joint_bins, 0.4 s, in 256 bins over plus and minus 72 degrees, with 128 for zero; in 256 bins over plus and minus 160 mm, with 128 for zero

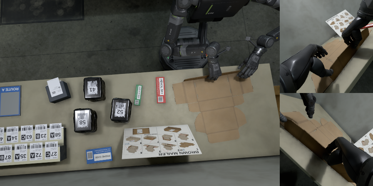R joints 40 14 -48 122 11 -98 41, 440 -12 45, 14 4 -99, 95 26 14, 0, tips 17 38 123, 21 50 125, 5 49 123, -12 46 121, -27 49 109. L joints 54 70 -67 135 21 -36 65, 433 145 90, 36 -36 -86, -79 37 -48, 60, tips 15 -10 124, 21 -84 126, 4 -85 125, -12 -85 122, -27 -87 109. Torso joints 267. Base. Camera 722 -518 1339, -15 1 -99, 7 100 0

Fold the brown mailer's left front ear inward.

128 128 128 128 128 128 128 1 128 128 128 128 128 128 128 128 128 128 128 128 128 128 128 148 118 110 106 155 142 102 158 128 128 128 128 128 128 128 128 128 128 128 128 128 128 128 128 128 128 128
